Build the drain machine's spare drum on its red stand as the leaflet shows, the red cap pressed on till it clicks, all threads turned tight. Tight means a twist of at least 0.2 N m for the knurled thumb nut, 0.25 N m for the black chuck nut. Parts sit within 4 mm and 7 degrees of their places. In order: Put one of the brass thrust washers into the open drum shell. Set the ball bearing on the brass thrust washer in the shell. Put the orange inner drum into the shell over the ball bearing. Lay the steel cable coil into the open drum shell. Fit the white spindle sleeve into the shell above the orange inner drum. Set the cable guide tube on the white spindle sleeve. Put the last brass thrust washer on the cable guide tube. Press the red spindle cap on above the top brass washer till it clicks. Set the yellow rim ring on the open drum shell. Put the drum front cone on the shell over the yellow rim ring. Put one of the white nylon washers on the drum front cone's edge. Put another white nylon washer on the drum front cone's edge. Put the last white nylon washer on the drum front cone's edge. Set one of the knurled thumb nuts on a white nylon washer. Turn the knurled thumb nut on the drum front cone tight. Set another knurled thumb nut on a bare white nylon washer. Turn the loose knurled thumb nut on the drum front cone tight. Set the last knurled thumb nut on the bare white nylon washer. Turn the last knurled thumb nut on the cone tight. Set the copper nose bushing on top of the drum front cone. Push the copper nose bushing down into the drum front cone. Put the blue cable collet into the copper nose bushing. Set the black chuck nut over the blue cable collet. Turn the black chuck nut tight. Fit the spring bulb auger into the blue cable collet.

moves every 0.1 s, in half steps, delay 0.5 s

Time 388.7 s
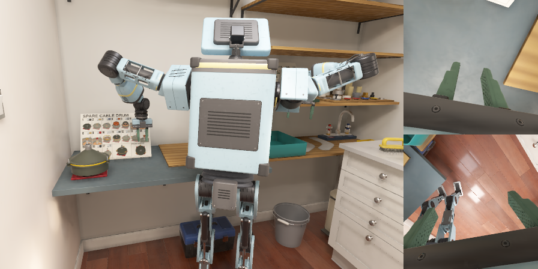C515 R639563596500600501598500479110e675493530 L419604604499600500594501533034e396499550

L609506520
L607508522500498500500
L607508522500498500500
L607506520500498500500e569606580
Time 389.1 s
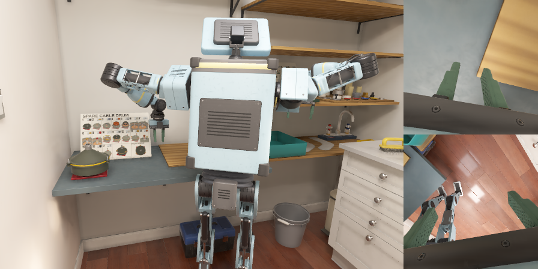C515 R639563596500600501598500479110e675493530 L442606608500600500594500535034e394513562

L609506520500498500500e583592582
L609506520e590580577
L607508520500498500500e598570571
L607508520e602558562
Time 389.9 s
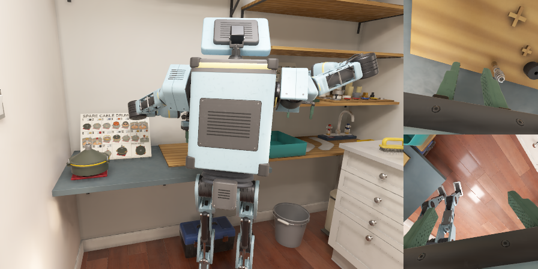C515 R639563596500600501598500479110e675493530 L489608617500600500592500538034e416559594

L605518520
L603526520502498498500
L599540518
L587550517
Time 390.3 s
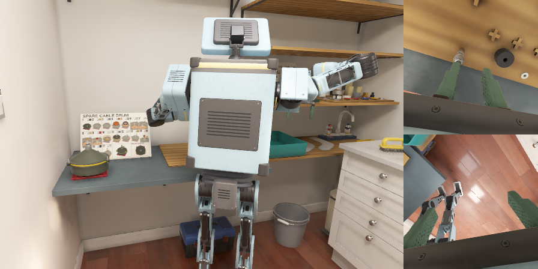C515 R639563596500600501598500479110e675493530 L512610621500600500592500540034e438569608

L563558513
L536560506
L516550503
L504532502
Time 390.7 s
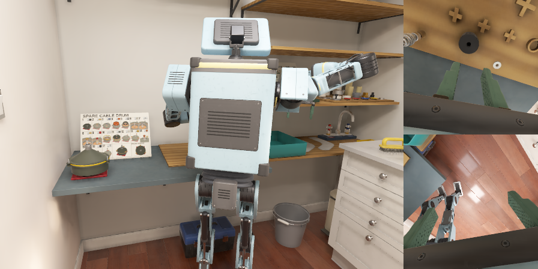C515 R639563596500600501598500479110e675493530 L535614626499600500591501541034e460572615

hold
L500504500500498500500
hold
L500500498500500500500
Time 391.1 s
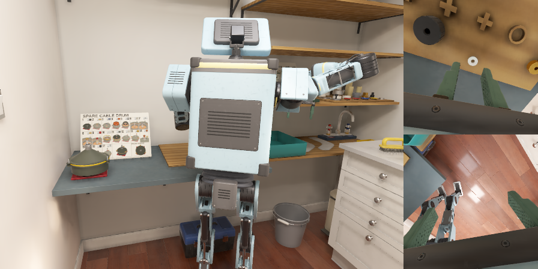C515 R639563596500600501598500479110e675493530 L550625628500600500591501542034e474576613

L500506498e498496504
L500520496
L500530496
L502530496
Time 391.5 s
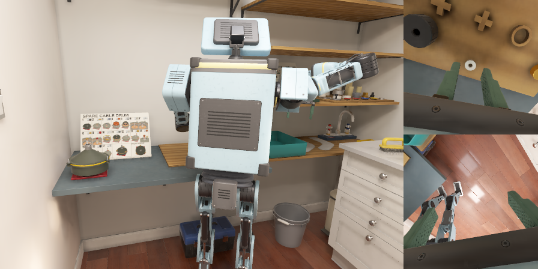C515 R639563596500600501598500479110e675493530 L550630628500600500591500542034e475577612

L502522498
hold
hold
L500500502500500500480
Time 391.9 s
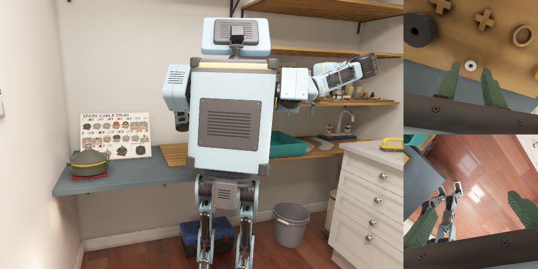C515 R639563596500600501598500479110e675493530 L550632628500600500591500542034e475577612

hold
L500500500
hold
hold
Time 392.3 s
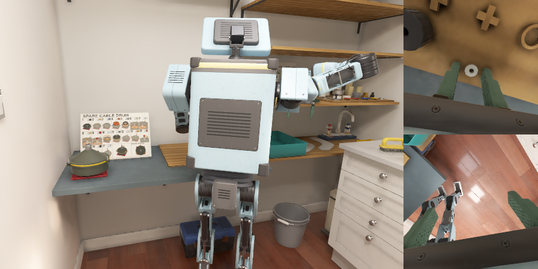C515 R639563596500600501598500479110e675493530 L551636627500600500591500542034e475579611

hold
L498482500
L494462500
L484442499500496500500
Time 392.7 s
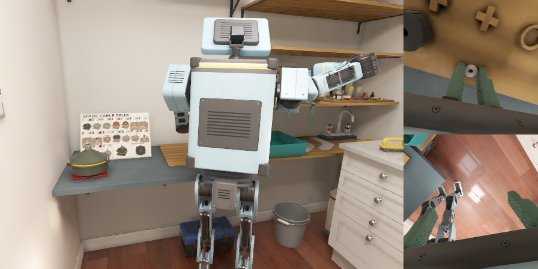C515 R639563596500600501598500479110e675493530 L551636628500600500591500542019e476579611

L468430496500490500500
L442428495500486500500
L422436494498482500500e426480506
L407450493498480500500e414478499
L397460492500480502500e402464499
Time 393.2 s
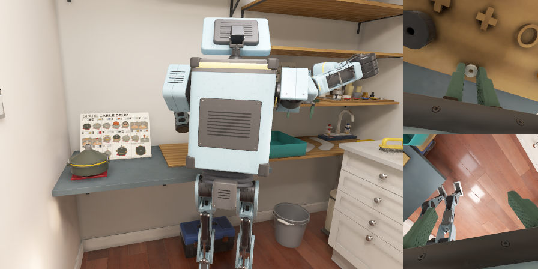C515 R639563596500600501598500479110e675493530 L550632628500600500591500542019e475578612

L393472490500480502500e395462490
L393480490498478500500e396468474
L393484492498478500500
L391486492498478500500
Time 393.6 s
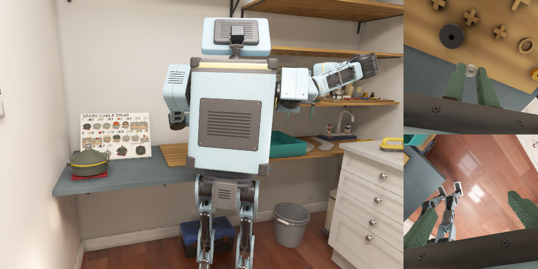C515 R639563596500600501598500479110e675493530 L539618627501600500586499551020e463574614

L391488490498476500500
L391486488498476500500
L393486486500476502500
L393488484500474502500
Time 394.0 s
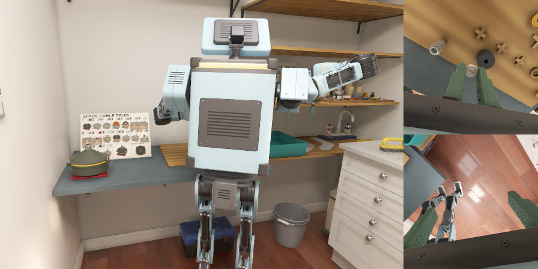C515 R639563596500600501598500479110e675493530 L516611625500600501577499564019e441567611

L395488482500474500500
L395486478500474500500
L396486474498474500500
L396486470498474500500
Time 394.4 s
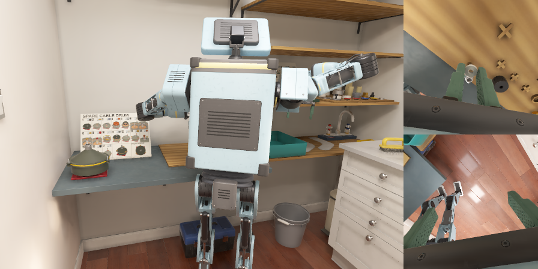C515 R639563596500600501598500479110e675493530 L493608623501600500565500576019e420559599

L396486468500474500500
L398486466500472500500
L398486462500472500500
L399486458500472500500
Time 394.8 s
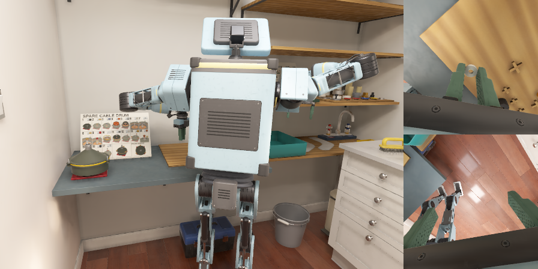C515 R639563596500600501598500479110e675493530 L470605619500600501549499587019e402543583

L399484456500472500500
L401486455500474500500e518424429
L403486453500474500500e520440433
L403486449498474502500e523448439
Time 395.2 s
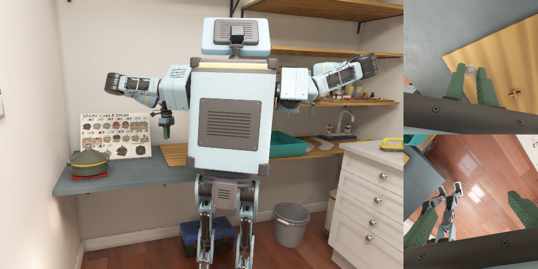C515 R639563596500600501598500479110e675493530 L448602612500600500531500595019e394518564

L405486447498474502500e525456445
L409486447500474500500e523468447
L409486445500474500500
L407486441500474500500
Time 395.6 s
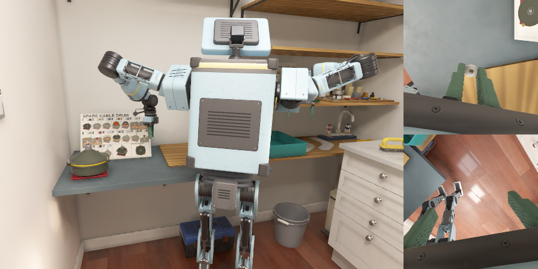C515 R639563596500600501598500479110e675493530 L426599603500600500512499599019e397497548

L409488441500474500500
L409488441500474502500
L410488439498476502500
L410486439498476500500
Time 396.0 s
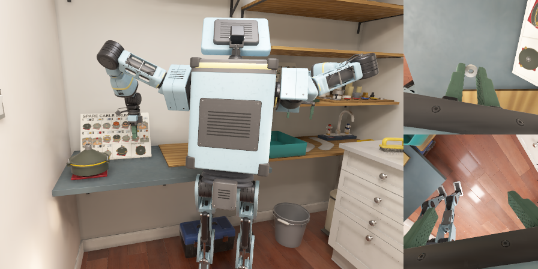C515 R639563596500600501598500479110e675493530 L405596591500600500492500600019e402487536

L410486439500476500500
L410488439500478500500
L410492439498478502500
L411496441498480502500
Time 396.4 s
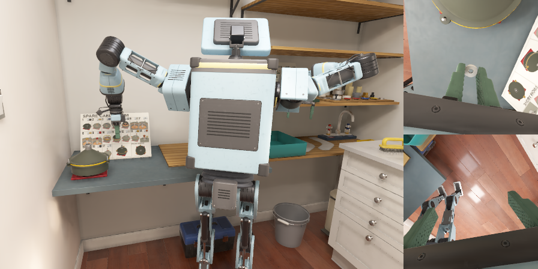C515 R639563596500600501598500479110e675493530 L385593579500600501473499596019e405485526

L411504441500480502500
L411516441500480500500
L419538444498482500500
L429556454498482502500e473572512
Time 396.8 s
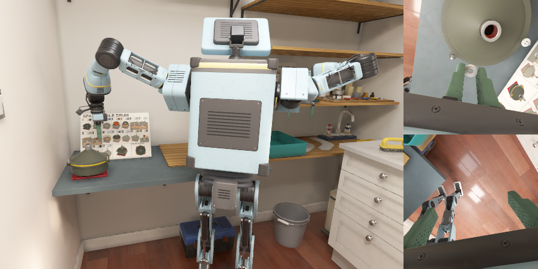C515 R639563596500600501598500479110e675493530 L366590565501600501456500590019e406488519

L450568469498486502500e476574507
L471570484500492502500e483564511
L488556493500496502500
L498538498
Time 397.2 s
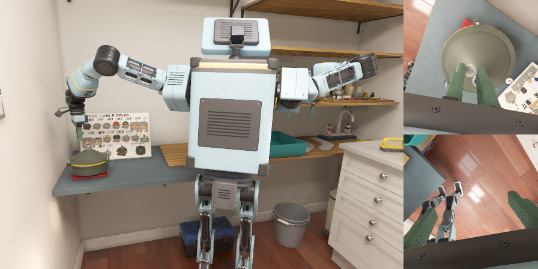C515 R639563596500600501598500479110e675493530 L347591552501600501443500582019e403496517

L502518500
hold
L500500500
hold
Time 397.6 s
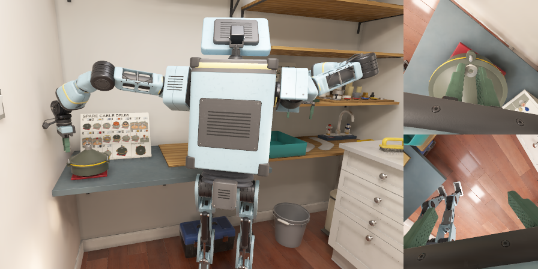C515 R639563596500600501598500479110e675493530 L335604545501600501435500576019e398511519

hold
L502502502
L504506504
L506510506
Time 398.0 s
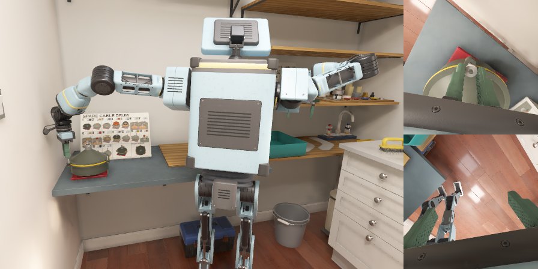C515 R639563596500600501598500479110e675493530 L335609544500600500434500575019e397515521

L506510506
L504510504
L502510502
L500510500
L500510500
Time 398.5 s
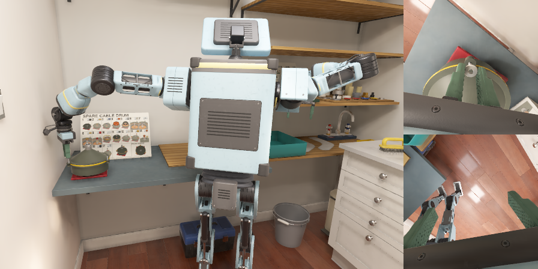C515 R639563596500600501598500479110e675493530 L336610545500600500434500575019e397515521

L500512500
L500512500
L500510500
L500510500
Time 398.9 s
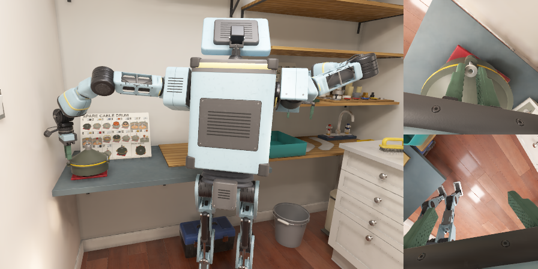C515 R639563596500600501598500479110e675493530 L337612546500600500434500575019e397515521

L500512500
L500512500
L500510500
L500506500
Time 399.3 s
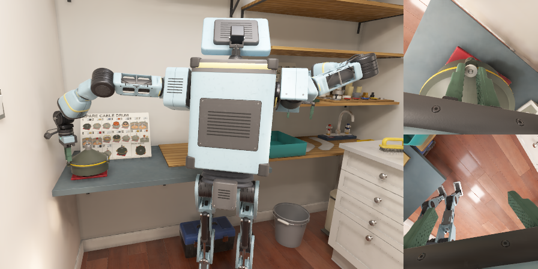C515 R639563596500600501598500479110e675493530 L336615546500600500434500575019e396517522

hold
L500502500
hold
L500502500500500500510
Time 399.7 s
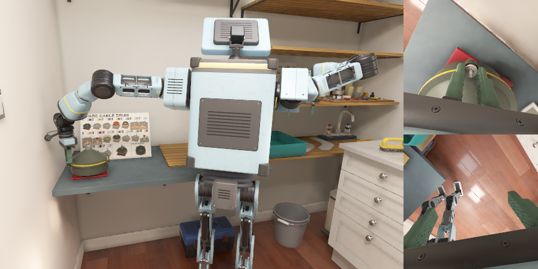C515 R639563596500600501598500479110e675493530 L337617546500600500434500575019e396519522

L500502500500500500508
hold
L498490500
L498474500500500500503
L502450502500502500500
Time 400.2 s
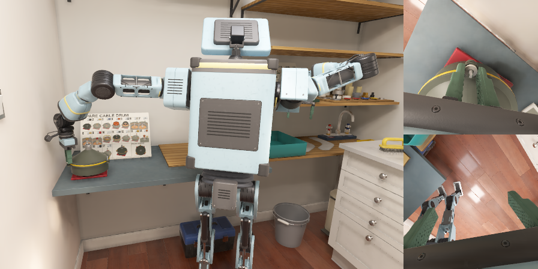C515 R639563596500600501598500479110e675493530 L337618546500600500434500575020e396519522

L508426506500504500500
L521414519500512500500
L536414534500520500500
L551428551500524498500
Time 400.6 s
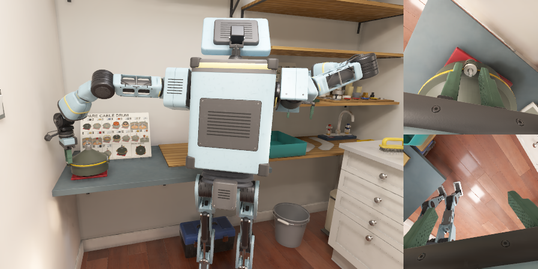C515 R639563596500600501598500479110e675493530 L336616546500600500434500575027e396519522

L564448565500524498500
L572470574500526498500
L576488578500528498500
L578500578500530500500
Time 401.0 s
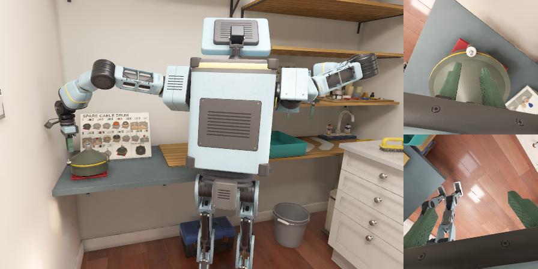C515 R639563596500600501598500479110e675493530 L339600549499600500439499579030e399508519

L578508578502532500500
L578512578502532498500
L578514576500532498500
L576516576500532500500
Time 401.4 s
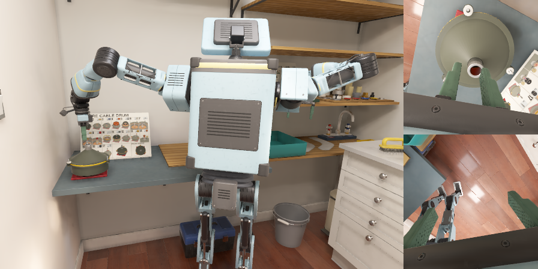C515 R639563596500600501598500479110e675493530 L353590563500600500455500590030e402496518

L576516578500534500500
L578514578500534498500
L578514578500534498500
L576514578502534500500e481534549
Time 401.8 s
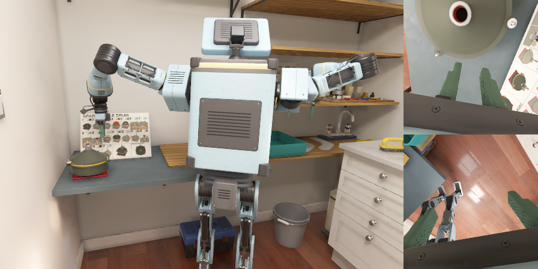C515 R639563596500600501598500479110e675493530 L371592580500600500478500598030e402493524

L576514576502536500500
L576514578500536500500
L576516578500534500500
L578514578500534500500
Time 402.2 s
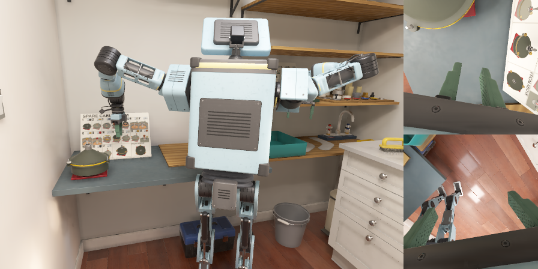C515 R639563596500600501598500479110e675493530 L387595596500600499503501600030e399494534

L578514576500534500500
L576514576500534498500
L576514578500534498500
L579514580502532500500
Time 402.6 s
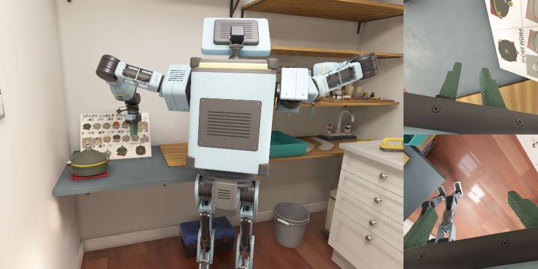C515 R639563596500600501598500479110e675493530 L404598613499600500529500596030e395502546

L579514580502532500500
L578514578500532500500
L576516578500530502500
L576518578502530502500e553562581
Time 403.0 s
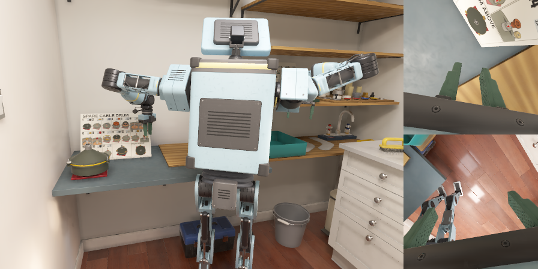C515 R639563596500600501598500479110e675493530 L421601629500600499552500585030e393516561

L578520576502528500500
L576524576502526500500
L574534572500526500500
L564540565500522500500
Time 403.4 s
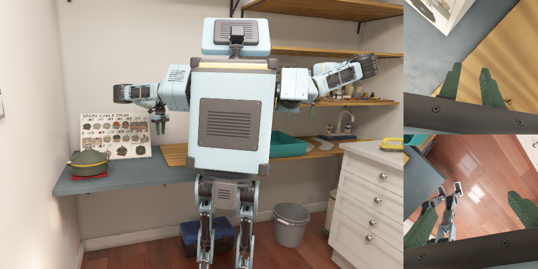C515 R639563596500600501598500479110e675493530 L438604646500600499571500571030e398535579

L551546551502514500500
L532546532502508500500
L515538515
L502524506
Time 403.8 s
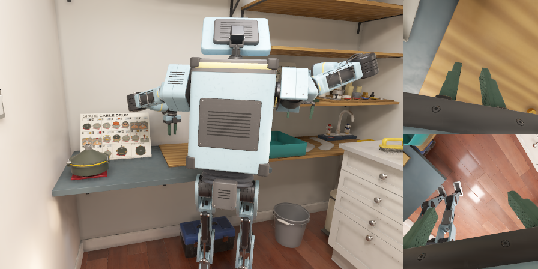C515 R639563596500600500598500479110e675493530 L454609663500600500584500555030e411547596

hold
L500502500
hold
hold
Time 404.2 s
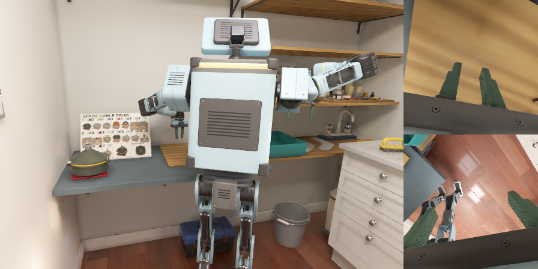C515 R639563596500600501598500479110e675493530 L464619672500600499589500546030e425555606

B501498499
B504494496
B508488493
B513482489
B516476486
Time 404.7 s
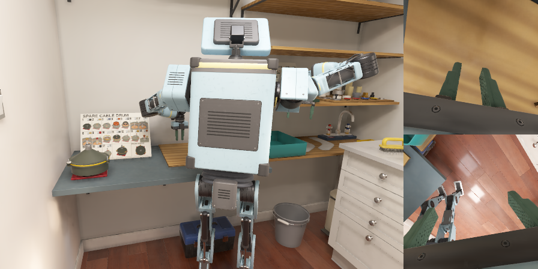C515 R639563596500600501598500479110e675493530 L464621673500600500589500546030e426556607

B519471483
B521468481
B522466479
B523464478
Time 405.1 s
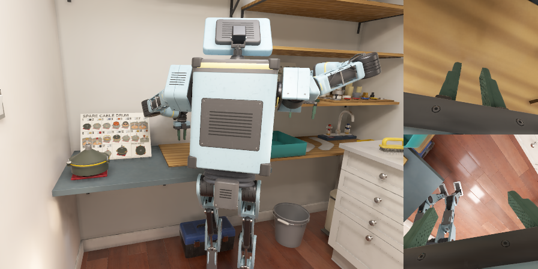C515 R643563596500600501597500478110e678493530 L470621675500600500589500545030e429556609

B523464478
B523465479
B521468480
B519471482
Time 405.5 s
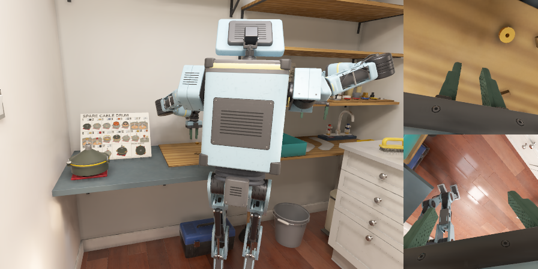C515 R661563596500600501596500473110e691493528 L492621684500600500592500540030e446556619

B517475485
B514480488
B510485491
B505492495
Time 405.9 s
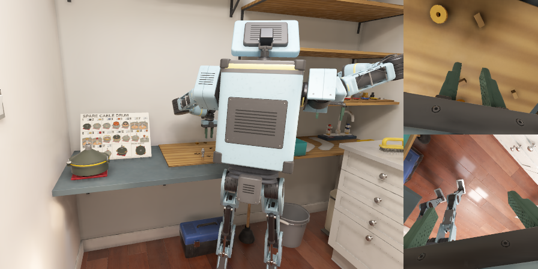C515 R682563595500600501594500466110e707493524 L519621693500600500594500534030e469556631

hold
hold
hold
hold
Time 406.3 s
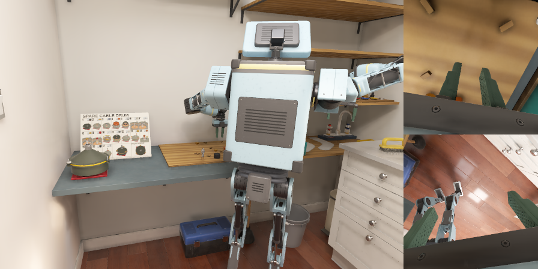C515 R696564593500600501593500462110e719493521 L537621698500600500595500530030e487556639

hold
hold
hold
L506502515504500501500
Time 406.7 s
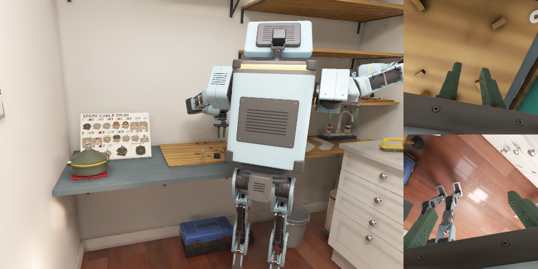C515 R697563592500600501592500462110e721493520 L539621699500600500596500530030e490556641

L516506531511500503500
L523508544518500506500
L525508552522500507500
L528508555524500506500
